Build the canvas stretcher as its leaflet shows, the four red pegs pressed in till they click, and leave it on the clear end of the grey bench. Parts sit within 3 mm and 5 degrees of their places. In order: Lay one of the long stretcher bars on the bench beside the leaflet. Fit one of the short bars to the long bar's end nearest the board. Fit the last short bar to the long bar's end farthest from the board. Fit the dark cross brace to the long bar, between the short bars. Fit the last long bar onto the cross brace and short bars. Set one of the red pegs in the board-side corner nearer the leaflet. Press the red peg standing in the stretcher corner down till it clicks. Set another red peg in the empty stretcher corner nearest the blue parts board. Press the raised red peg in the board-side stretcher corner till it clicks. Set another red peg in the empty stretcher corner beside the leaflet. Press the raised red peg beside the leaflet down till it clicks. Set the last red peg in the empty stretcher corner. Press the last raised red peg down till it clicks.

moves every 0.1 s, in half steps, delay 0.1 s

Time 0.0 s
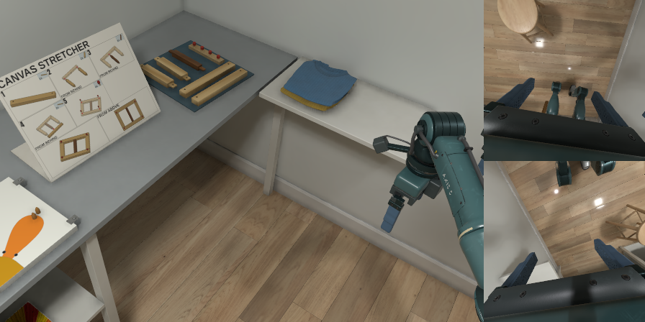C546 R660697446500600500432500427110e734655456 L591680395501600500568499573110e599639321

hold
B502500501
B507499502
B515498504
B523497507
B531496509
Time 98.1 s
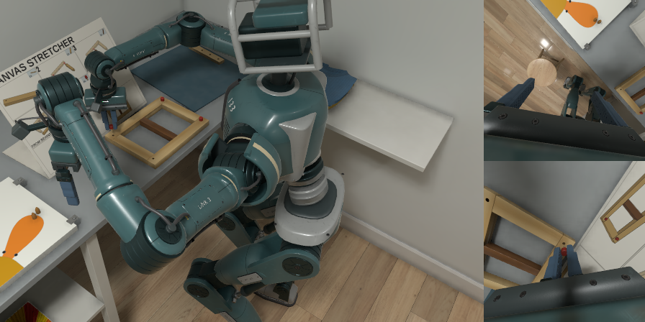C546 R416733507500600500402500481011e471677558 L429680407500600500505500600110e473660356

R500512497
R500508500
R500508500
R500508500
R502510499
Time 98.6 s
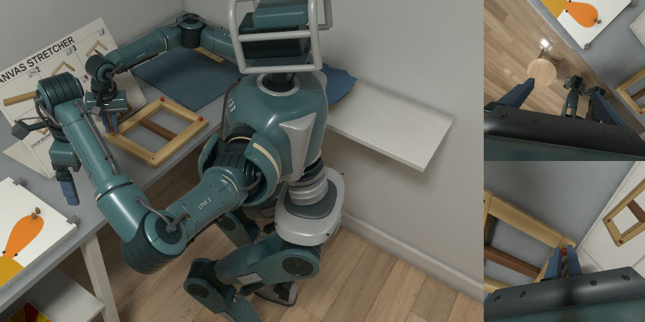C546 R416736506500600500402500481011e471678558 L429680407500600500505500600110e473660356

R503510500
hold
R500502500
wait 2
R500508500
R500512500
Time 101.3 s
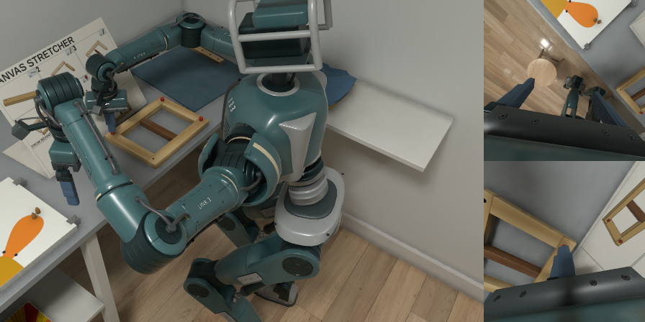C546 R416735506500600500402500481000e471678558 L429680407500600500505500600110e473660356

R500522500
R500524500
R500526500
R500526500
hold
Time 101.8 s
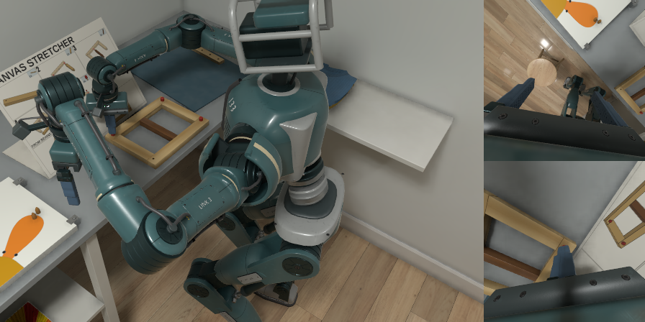C546 R416737506499600500402499481000e471679558 L430680406500600500505500600110e473660356

hold
R500508500
R500496500e500492500
R500484500e503482500
R502470503
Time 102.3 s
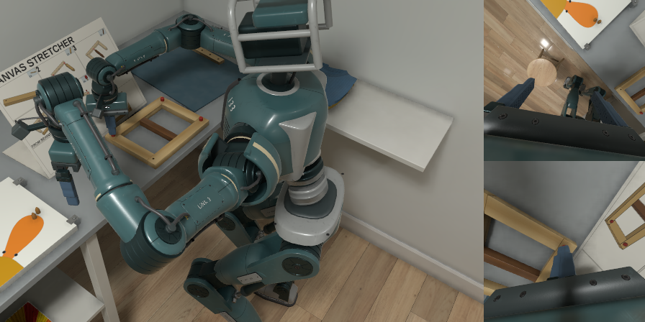C546 R416737506500600500402500481000e471679558 L429680407500600500505500600110e473659356

R513454522498502501500
R527442545498506501526
R543452575500512500500
R556470593499520498500
R562486605499530498500
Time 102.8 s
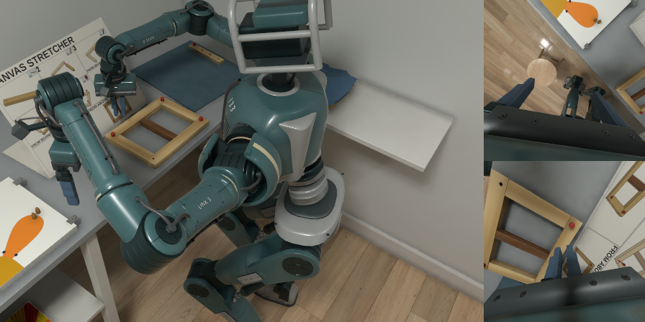C546 R423726518499600500401499487015e476672568 L429680406500600500505500600110e473660356

R563494610499538498500
R560498612502542499500
R557500614502542499500
R552502615502542499500
R549502617499544498500
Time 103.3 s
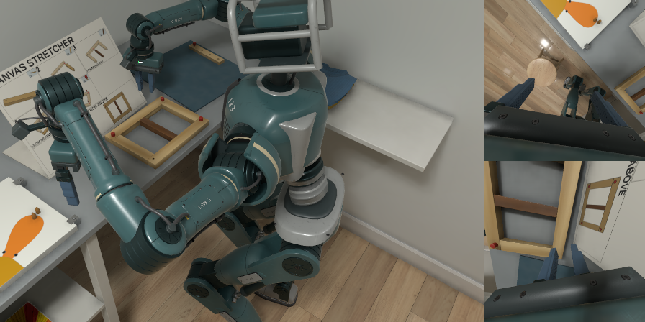C546 R438724547499600500402499522026e496672591 L429680407500600500505500600110e473660356

R546500617499544498500e584504546
R543500616500542500500e580504537
R540500619502542499500e575508530
R538502620502542499500e568512523
R537500621502542499500e562510518
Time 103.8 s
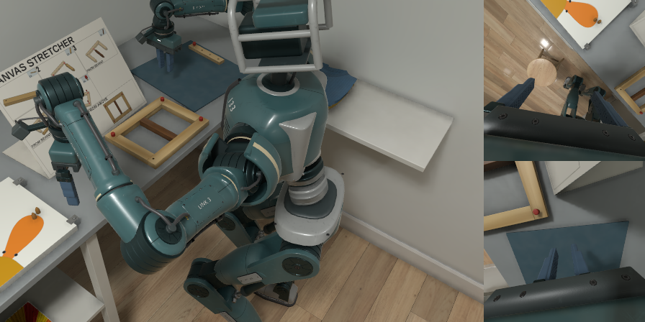C546 R448724579500600500418500558026e518675603 L429680407500600500505500600110e473660356

R537500621500542500500e554510513
R534500621500542500500e549508510
R534502621500542500500
R534500621502540499500
R536502619502538499500
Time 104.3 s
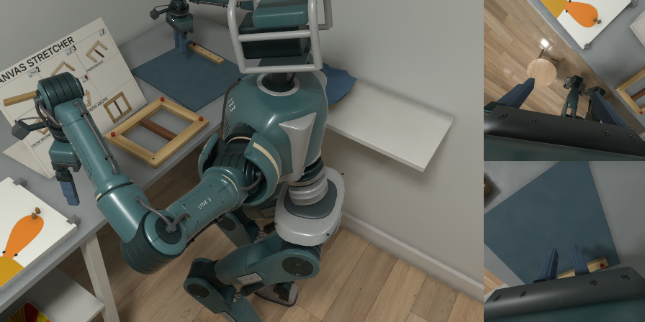C546 R457725611500600499446500584026e531677606 L429680407500600500505500600110e473660356

R532506615502530499500
R530512608502520499500
R524520589503512500500
R517526566501506502500
R509528537
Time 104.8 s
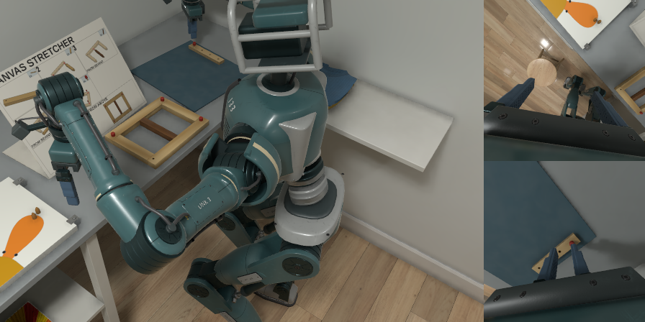C546 R464728638500600500465500594026e533679607 L429680407500600500505500600110e473660356

R503524515
R500514503
hold
hold
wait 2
R499510498502500499500
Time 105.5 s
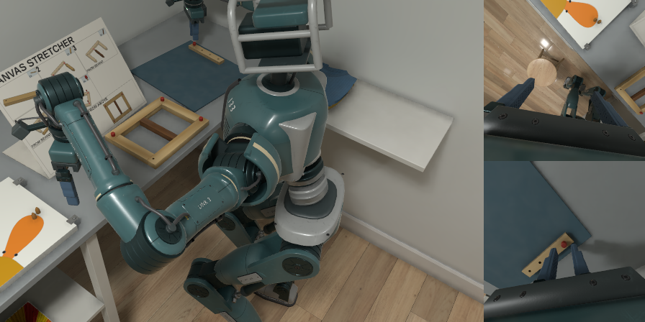C546 R465732641500600500465500594026e532680607 L429680407500600500505500600110e473660356

R499520498
R499528498
R502530499
R502526499
R500518500
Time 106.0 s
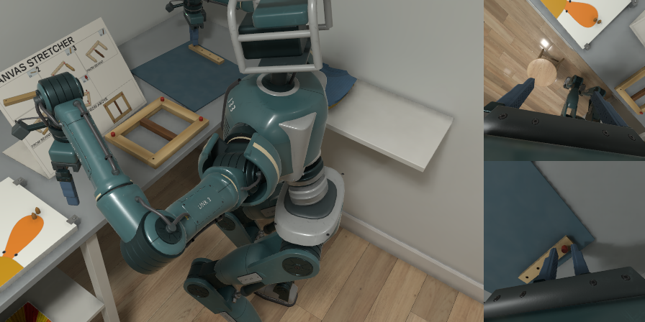C546 R465738641500600500465500594026e532682607 L429680407500600500505500600110e473660356

R500510500
hold
hold
R500500500500500500474
hold
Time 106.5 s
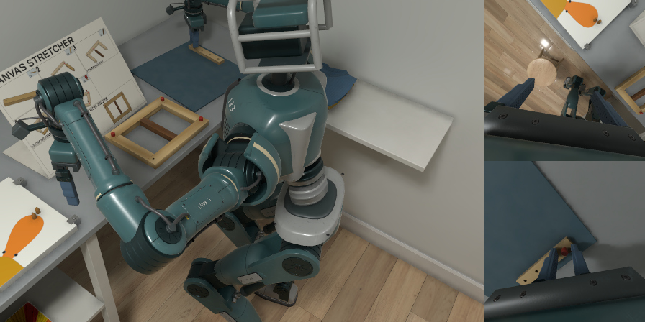C546 R465739641500600500465500594025e532683607 L429680407500600500505500600110e473660356

hold
hold
hold
hold
R498486501
R499470498e497484500
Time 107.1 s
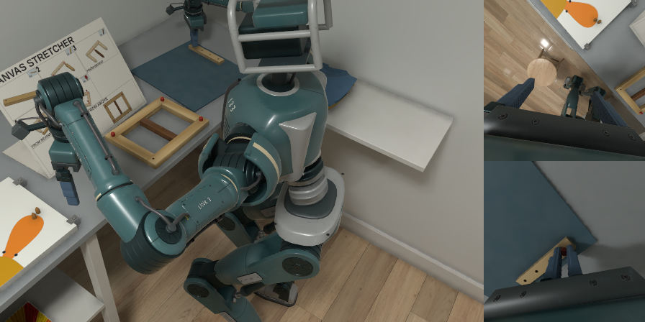C546 R465739641500600500465500594011e532683607 L429680407500600500505500600110e473660356

R497454485
R496446463
R492454430
R487466399500502500500
R486482380
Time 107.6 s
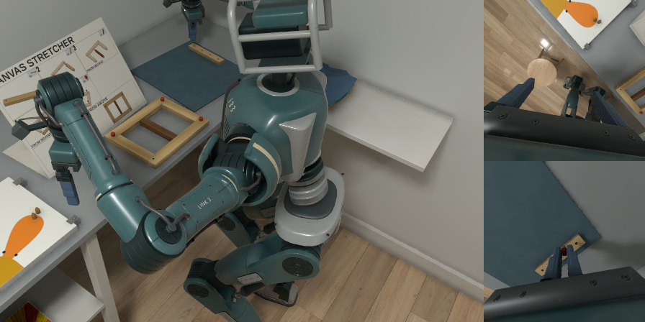C546 R464728631500600501465499594011e535679607 L429680407500600500505500600110e473660356

R486492373497504500500
R485498371497504500500
R484500370497504500500e484492499
R484502370498504501500e473488497
R484502370498506501500e464484494
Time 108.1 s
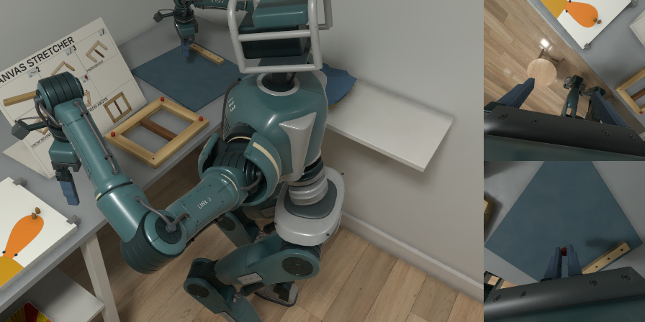C546 R461726598500600501468499595011e536678607 L429680407500600500505500600110e473659356

R485502371e455488492
R483498372499504498500
R483500372499504498500
R485502371500506500500
R485500371498506501500
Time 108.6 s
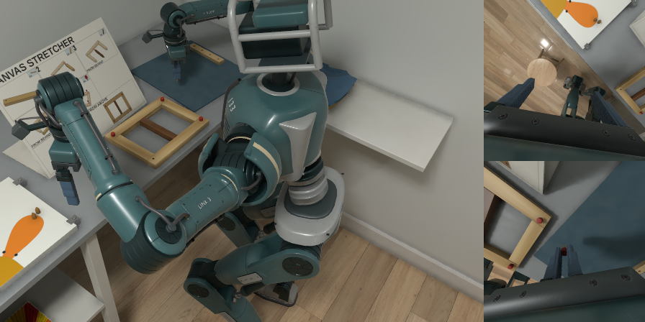C546 R457726564501600501472499596011e522675604 L429680407500600500505500600110e473660356

R485498371498504501500e413480461
R483500372498504501500e408476450
R483500372498504501500e410476442
R483500372498506501500
R483500372
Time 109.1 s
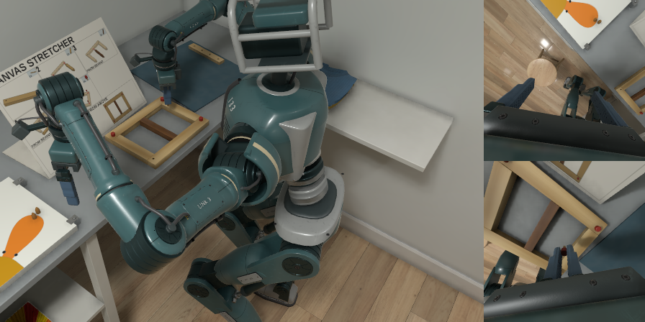C546 R454726533500600500476500597011e500670593 L429680407500600500505500600110e473660356

R484500374500504500500
R486502373500504500500
R485506376498504501500
R486512383
R488520403e455500416
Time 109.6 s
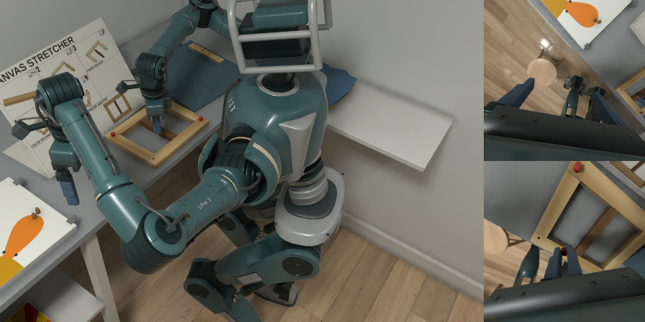C546 R451727500500600500480500598011e479667570 L429680406500600500505500600110e473660356

R491526428
R495528462
R497526485
R499514498
hold
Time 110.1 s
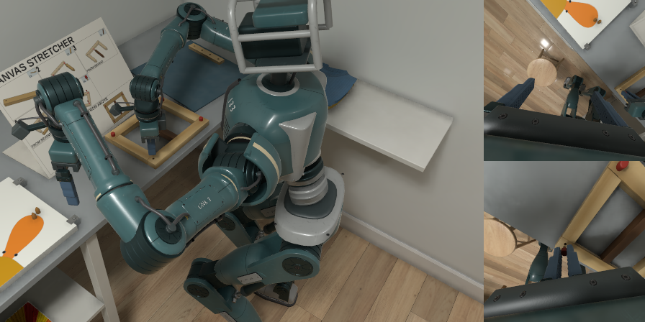C546 R449733484500600500480500598011e471669555 L429680407500600500505500600110e473660356

hold
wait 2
R501506502
R502510503
R502512503
R498508501
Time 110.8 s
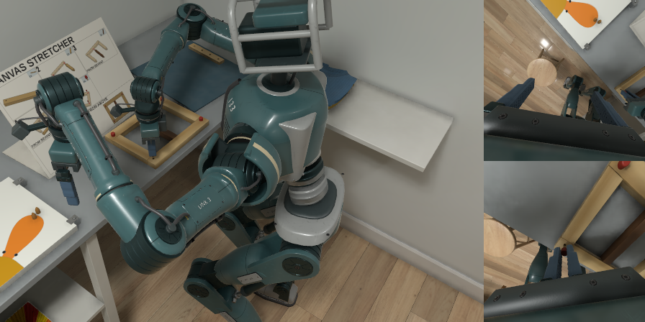C546 R450734484500600500480500598011e471670556 L429680407500600500505500600110e473660356

R500508500
R500508500
R500508500
R498508501
hold
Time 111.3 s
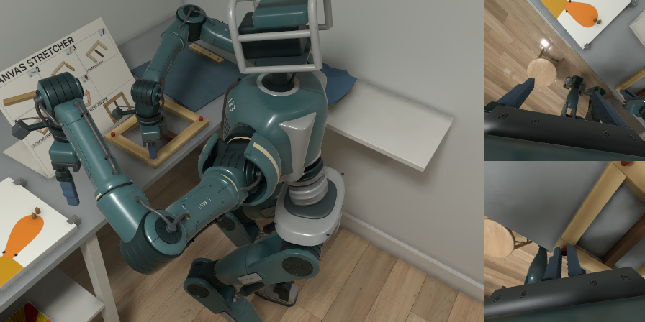C546 R450737484500600500480501598011e471671556 L429680407500600500505500600110e473660356

hold
hold
R500508500
R500512500
hold
R500508500502500499510
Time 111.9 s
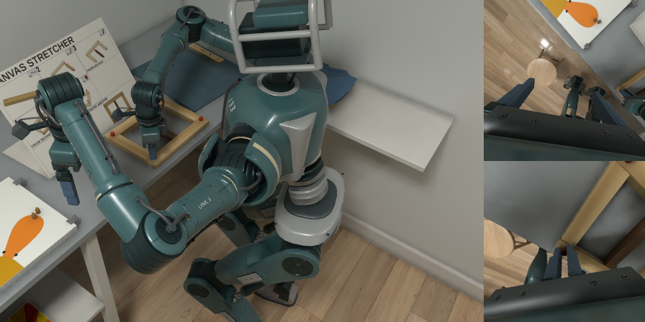C546 R450738484500600499480501598011e471672556 L429680407500600500505500600110e473660356

R500506500502500499509
R500504500
hold
R500498500
R500490500
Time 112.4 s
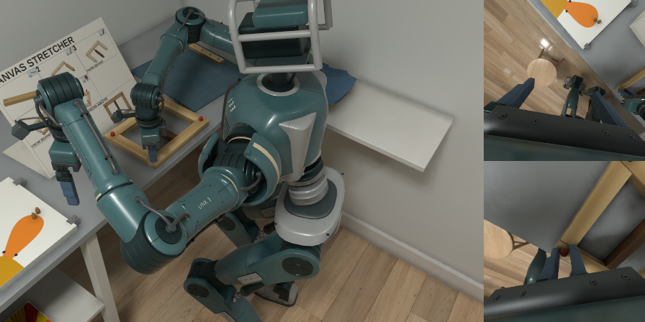C546 R450739484501600500480500598020e471672555 L429680407500600500505500600110e473660356

R500480500
R500480500
R500484500
hold
hold
